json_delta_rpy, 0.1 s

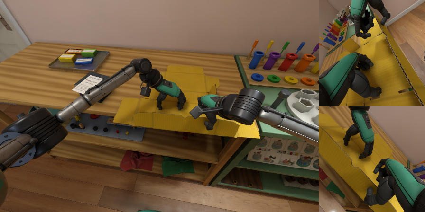R 460 -80 913, 6 2 -100, 95 31 6, 28, tips 16 17 106, 16 78 108, 6 43 74, -10 40 66, -22 39 60. L 526 47 877, 0 -1 -100, -19 98 -1, 64, tips 15 -6 124, 21 -86 125, 4 -84 125, -12 -87 122, -28 -89 109. Base. Head 10 43. Camera 114 14 1336, 66 13 -74, 17 -98 -1

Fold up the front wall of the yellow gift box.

{"right": {"position": {"x": -7.9, "y": -9.0, "z": 4.8}, "rotation": {"roll": -0.1, "pitch": 0.0, "yaw": 2.3}, "grip": 0.30}, "left": {"grip": 0.65}}
